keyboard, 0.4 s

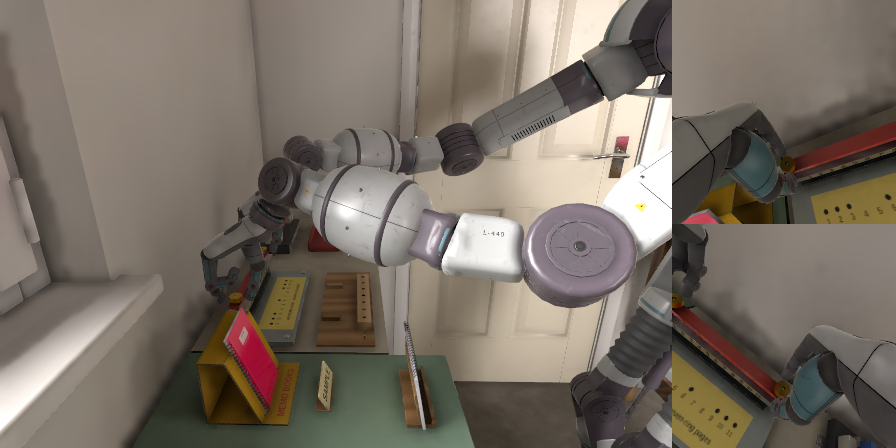R -198 394 936, 0 100 0, -99 0 -12, 19, tips 21 31 153, 22 86 155, 9 55 93. L -207 391 695, -1 100 2, 99 1 12, 18, tips 22 -31 153, 23 -85 154, 9 -54 93. Base. Camera 485, -1 34 94, 100 2 0

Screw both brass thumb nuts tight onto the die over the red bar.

R> a1 s1 q11 L> d1 f1 q11 x1
